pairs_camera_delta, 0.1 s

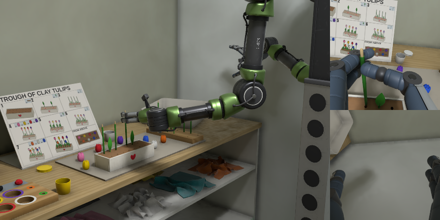R 354 -250 2225, -60 -7 80, -8 -99 -14, 126, tips 0 -75 146, 12 74 147, -12 74 147. L -144 21 1755, -73 0 68, 66 -21 72, 0, tips 0 -23 123, 12 -25 148, -12 -29 149. Base. Camera 611, 0 -97 -23

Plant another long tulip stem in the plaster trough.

R: position x=+0 y=+0 z=+0 rotation rx=+0.0 ry=+0.0 rz=+0.1 thumb thumb_x=+0 thumb_y=+0 thumb_z=+0 index index_x=+0 index_y=+0 index_z=+0 middle middle_x=+0 middle_y=+0 middle_z=+0 | L: position x=+2 y=+4 z=-1 thumb thumb_x=+0 thumb_y=-2 thumb_z=-2 index index_x=+0 index_y=+6 index_z=-1 middle middle_x=+0 middle_y=+5 middle_z=-1 | base forward=+0 left=+0 turn_left=+0.0
